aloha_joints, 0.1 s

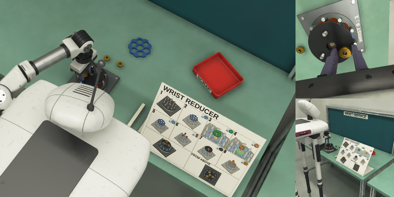R joints -108 105 80 128 72 89 -109, 515 237 101, 0 0 -100, -100 5 0, 31. Torso joints 594. Base. Camera -302 -385 1791, 44 18 -88, 50 -86 7
[-1.879, 1.832, 1.393, 2.240, 1.255, 1.545, -1.898, 0.28, 0.594, 0.000, 0.000, 0.000]

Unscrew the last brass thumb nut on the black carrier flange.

[-1.865, 1.768, 1.367, 2.241, 1.289, 1.607, -1.404, 0.28, 0.595, 0.000, 0.000, 0.000]
